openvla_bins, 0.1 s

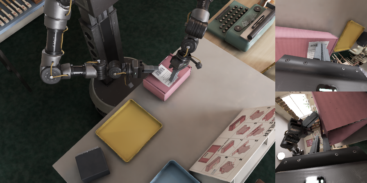R 94 -114 1421, 100 -1 5, -4 42 91, 12. L 172 -63 1388, -31 75 59, -59 33 -73, 3. Camera 1270, -6 -49 -87

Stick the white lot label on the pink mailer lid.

119 122 133 128 128 128 28 128 128 128 128 128 128 16
